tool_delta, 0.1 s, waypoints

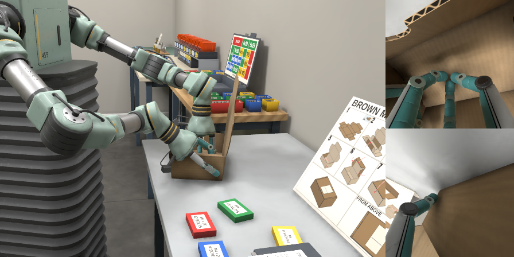R 64 444 1075, 75 65 9, -14 3 99, 16, tips 0 -33 152, 5 -5 138, -5 -5 137. L 32 461 1162, -1 100 -10, -4 10 99, 7, tips 0 11 145, 11 -6 146, -10 -5 146. Base. Camera 478, 1 29 96, 100 -2 0

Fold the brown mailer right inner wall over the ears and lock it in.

R525504514498496505490t500515494i500505502m497506504 L499500509502500500508t500508504i501499501m496497502 B500500500
